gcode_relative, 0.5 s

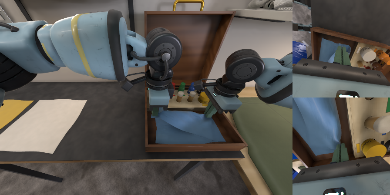R 477 -256 34, 1 -1 -100, 100 0 1, 2. L 447 -31 84, -1 0 -100, 100 2 0, 2. Base. Head 0 43. Camera 229 0 358, 73 0 -68, 0 -100 0

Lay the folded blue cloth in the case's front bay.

T1 G91 G1 X0.0 Y0.0 Z0.0 A0.0 B0.0 C0.0 S0.0
T2 G91 G1 X7.1 Y-4.8 Z25.8 A0.0 B0.0 C0.0 S2.0
